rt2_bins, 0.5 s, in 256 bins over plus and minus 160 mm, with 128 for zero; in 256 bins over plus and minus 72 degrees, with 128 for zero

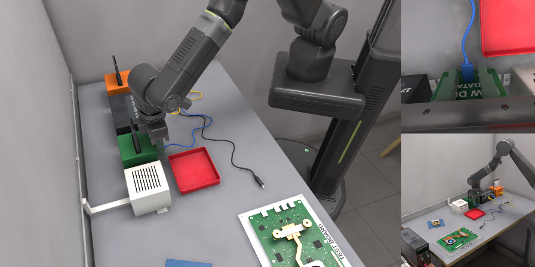R 450 439 44, -1 -1 -100, -56 83 0, 30. Base. Camera 182 957 684, 19 -67 -72, -96 -26 -1

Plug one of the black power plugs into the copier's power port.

0 121 101 159 128 127 112 186 128 128 128
